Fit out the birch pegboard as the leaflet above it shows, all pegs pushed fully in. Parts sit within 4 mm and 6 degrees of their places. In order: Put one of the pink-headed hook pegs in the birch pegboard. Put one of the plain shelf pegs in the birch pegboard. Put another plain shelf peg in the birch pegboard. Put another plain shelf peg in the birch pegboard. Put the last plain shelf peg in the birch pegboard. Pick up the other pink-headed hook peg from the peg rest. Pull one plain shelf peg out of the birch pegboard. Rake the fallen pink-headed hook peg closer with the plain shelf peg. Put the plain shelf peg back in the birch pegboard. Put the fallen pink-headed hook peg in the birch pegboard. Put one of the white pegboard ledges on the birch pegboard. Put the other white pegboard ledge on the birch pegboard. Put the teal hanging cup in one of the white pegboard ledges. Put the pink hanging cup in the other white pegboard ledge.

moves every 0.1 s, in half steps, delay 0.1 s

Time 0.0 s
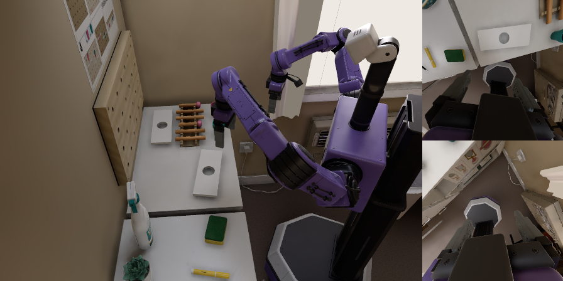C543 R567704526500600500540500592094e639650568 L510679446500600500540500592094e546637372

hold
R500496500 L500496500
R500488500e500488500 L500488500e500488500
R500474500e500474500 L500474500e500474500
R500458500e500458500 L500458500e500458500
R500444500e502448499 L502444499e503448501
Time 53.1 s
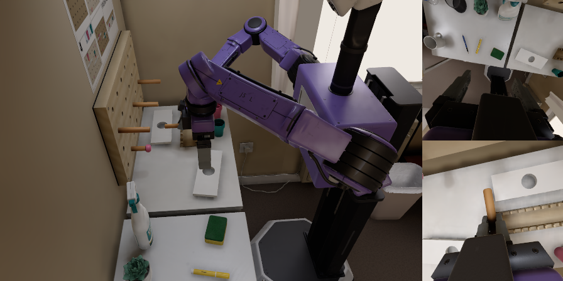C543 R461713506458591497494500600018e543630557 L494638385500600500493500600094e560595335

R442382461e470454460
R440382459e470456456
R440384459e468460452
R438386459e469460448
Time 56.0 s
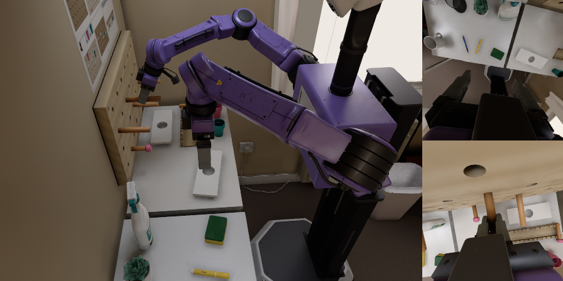C543 R432671491458591498494500600018e528616534 L494638385500600500493500600094e560595335

R478500499
R468500498e479516481
R464500496
R468500496
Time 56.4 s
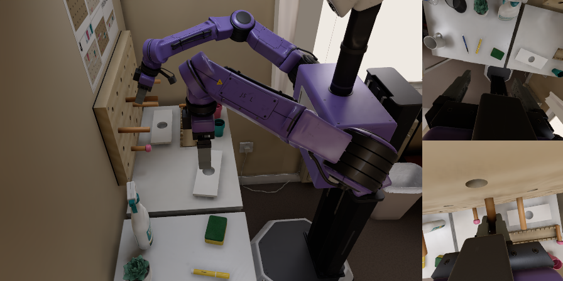C543 R428671491458591497494500600018e526617532 L494638385500600500493500600094e560595335

R476500499
R486500499
hold
R494500500
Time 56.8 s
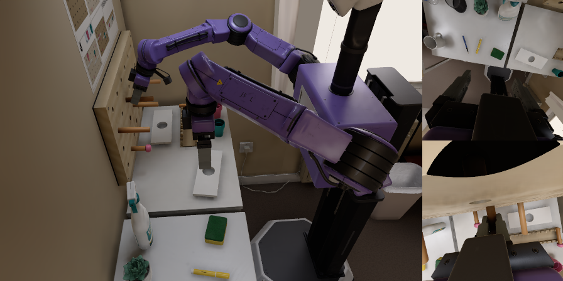C543 R425671491458591497494500600018e523619529 L494638385500600500493500600094e560595335

hold
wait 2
R494500500500500502519
hold
hold
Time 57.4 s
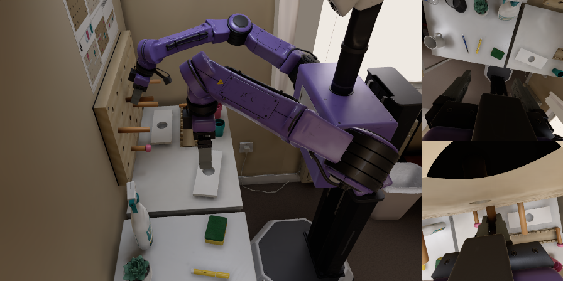C543 R424671491458591497494500600037e523619528 L494638385500600500493500600094e560595335

hold
hold
hold
hold
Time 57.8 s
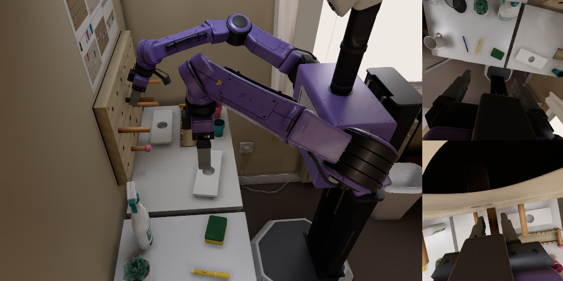C543 R424671490457590497494500600037e523619528 L494638385500600500493500600094e560595335

R504484500
R510466505
R523446521
R536440542
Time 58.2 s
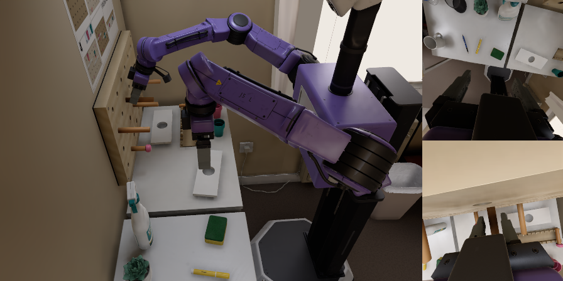C543 R425667491457590497493500600037e524617529 L493638385500600500493500600094e560595335

R548458575500502500500
R557486599e558504585
R558522613
R556548615498502498500
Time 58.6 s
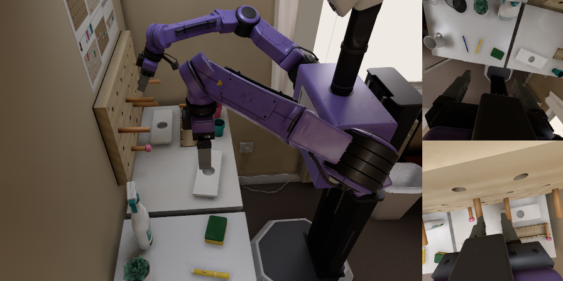C543 R433662503457590498494500600037e531615538 L494638385500600500493500600094e560595335

R552566613
R550576609500502498500
R549582605
R547586601e559560563
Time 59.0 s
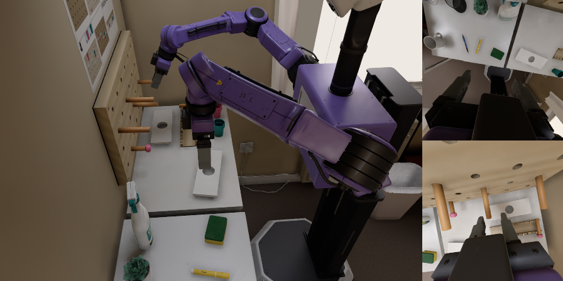C543 R442674523457590498495500600037e544623555 L494638385500600500493500600094e560595335

R547590601500502500500
R545592598
R543594598
R543594596500502498500
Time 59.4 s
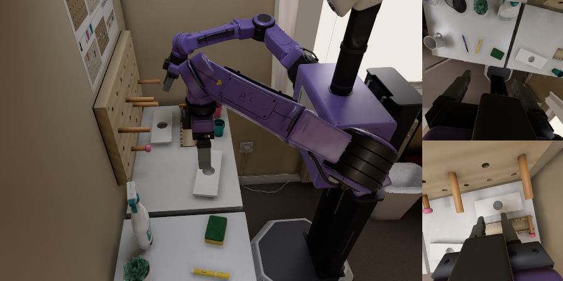C543 R449687538457590498496500600037e552631562 L494638385500600500493500600094e560595335

R543594594
R543594594
R543596594
R543596594502502500500
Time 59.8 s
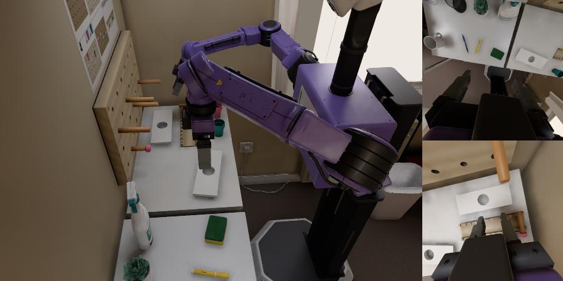C543 R457705555458591498496501600037e562642568 L494638385500600500493500600094e560595335

R541598592
R541596590
R538590584
R534578576
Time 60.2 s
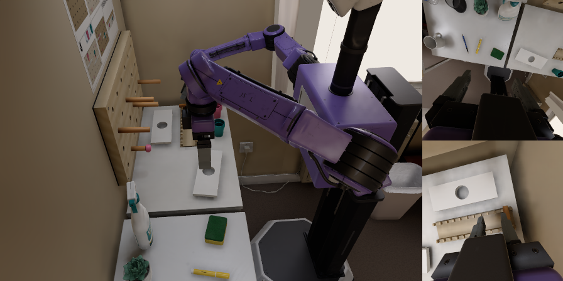C543 R463719568458591499497500600037e567646569 L494638385500600500493500600094e560595335

R527562557500502500500
R520544541
R511526525
hold
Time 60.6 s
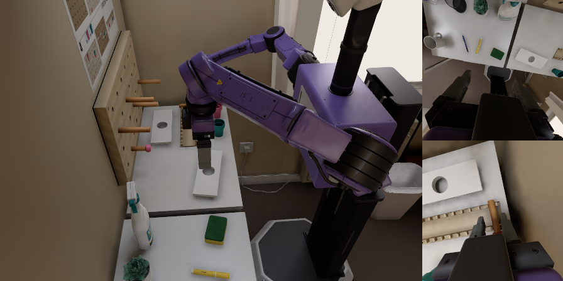C543 R468729578458591499498500600037e568648570 L494638385500600500493500600094e560595335

hold
hold
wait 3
R500512494500496500500
R501526490500492500500
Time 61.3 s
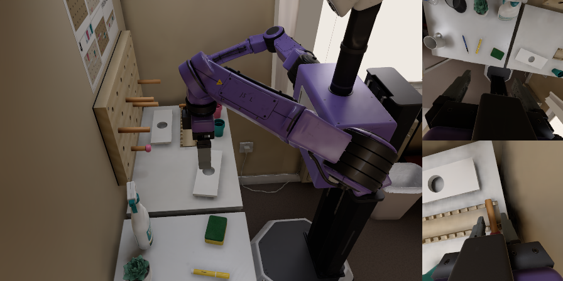C543 R468730579458591499498500600037e568648570 L494638385500600500493500600094e560595335

R500542492500492500500
R500552496
R500550498
R502542498
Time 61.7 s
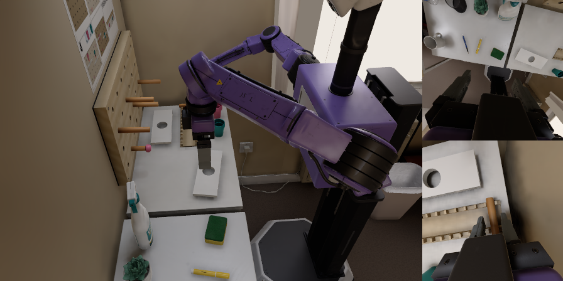C543 R468738578458591497494500600037e563647569 L494638385500600500493500600094e560595335

R500524500
hold
R500502500
hold
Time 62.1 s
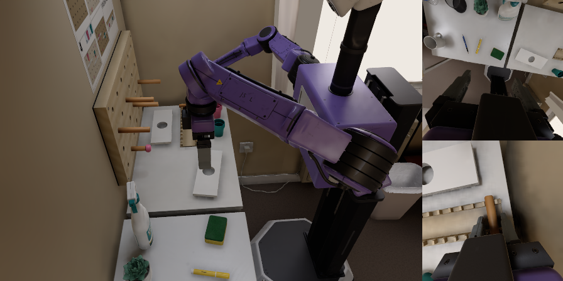C543 R468741578458591497494500600037e561647568 L494638385500600500493500600094e560595335

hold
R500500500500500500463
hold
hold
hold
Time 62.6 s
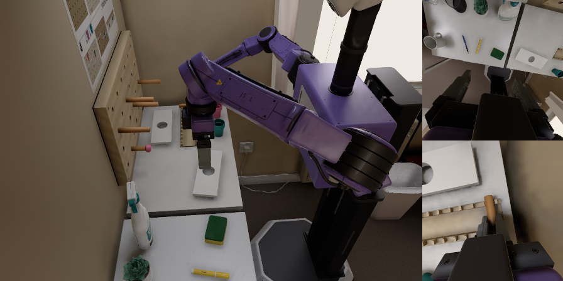C543 R468741578458591497494500600018e561647568 L494638385500600500493500600094e560595335

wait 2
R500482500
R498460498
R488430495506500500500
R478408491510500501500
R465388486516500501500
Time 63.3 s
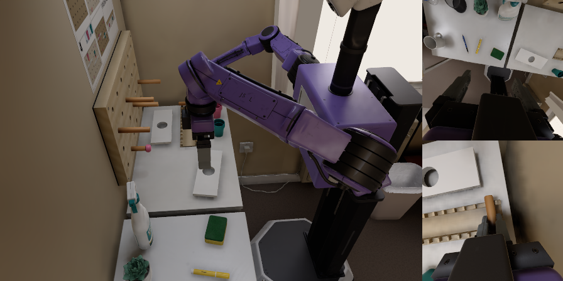C543 R467734577458591499494499600018e565647569 L494638385500600500493500600094e560595335

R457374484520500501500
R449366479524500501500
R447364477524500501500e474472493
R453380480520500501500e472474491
